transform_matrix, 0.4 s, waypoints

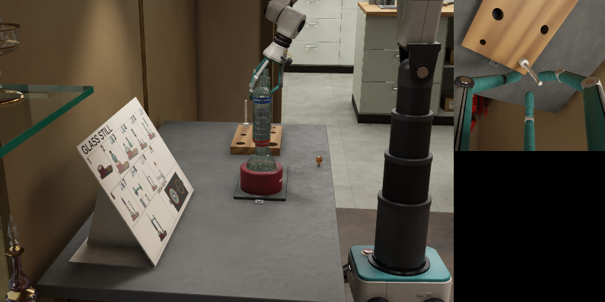R 473 -295 138, 43 0 -90, 90 1 43, 31, tips 0 -22 199, 19 11 199, -19 11 199. Base. Camera 488 1763 648, 4 -94 -33, -100 -4 -1
matrix: -0.008 0.903 0.430 0.473 1.000 0.008 0.003 -0.295 -0.001 0.430 -0.903 0.138; gripper: 0.031; thumb: 0.000 -0.022 0.199; index: 0.019 0.011 0.199; middle: -0.019 0.011 0.199
base: 0.000 0.000 0.000

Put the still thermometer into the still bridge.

matrix: -0.010 0.905 0.424 0.498 1.000 0.009 0.003 -0.294 -0.001 0.424 -0.906 0.083; gripper: 0.019; thumb: 0.000 -0.014 0.198; index: 0.012 0.007 0.198; middle: -0.011 0.006 0.197
